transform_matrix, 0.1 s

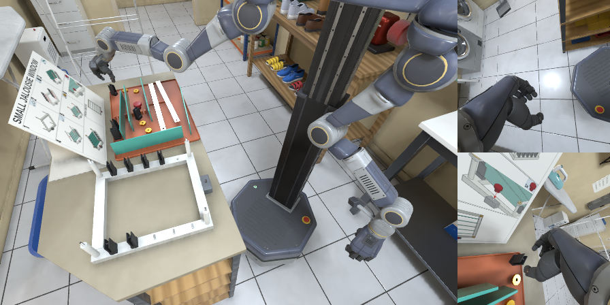R 279 -845 951, -20 -9 -97, 40 -92 0, 23, tips 15 20 125, 15 74 125, 6 43 74, -10 41 66, -21 39 59. L 150 348 706, -42 0 -91, -91 0 42, 38, tips 15 -20 124, 21 -73 125, 4 -74 125, -12 -74 122, -28 -76 110. Base. Camera 669 163 1547, -51 -39 -77, -62 78 1
right matrix: 0.894 0.398 -0.205 0.279 0.387 -0.918 -0.091 -0.845 -0.224 0.002 -0.975 0.951; gripper: 0.023; thumb: 0.015 0.020 0.125; index: 0.015 0.074 0.125; middle: 0.006 0.043 0.074; ring: -0.010 0.041 0.066; little: -0.021 0.039 0.059
left matrix: 0.001 -0.906 -0.423 0.150 -1.000 0.000 -0.001 0.348 0.001 0.423 -0.906 0.706; gripper: 0.038; thumb: 0.015 -0.020 0.124; index: 0.021 -0.073 0.125; middle: 0.004 -0.074 0.125; ring: -0.012 -0.074 0.122; little: -0.028 -0.076 0.110
base: 0.000 0.000 0.000

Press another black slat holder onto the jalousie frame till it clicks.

right matrix: 0.925 0.313 -0.214 0.278 0.305 -0.950 -0.070 -0.844 -0.225 0.000 -0.974 0.933; index: 0.015 0.073 0.125; little: -0.021 0.039 0.060
left matrix: 0.001 -0.906 -0.424 0.150 -1.000 0.000 -0.001 0.348 0.001 0.424 -0.906 0.706; gripper: 0.039; index: 0.021 -0.074 0.126
